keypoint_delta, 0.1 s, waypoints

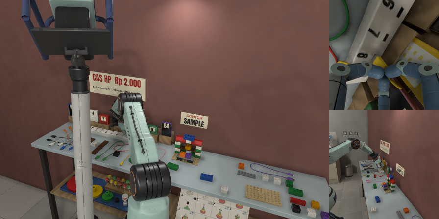R -204 765 1393, 20 83 53, 30 -56 77, 3, tips 0 -9 130, 10 5 130, -8 4 130. Base. Camera 829, 1 39 92, 100 -4 0

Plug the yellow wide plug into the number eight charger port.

R498508497501498506499502498t500502500i495498498m505498497 B500500500
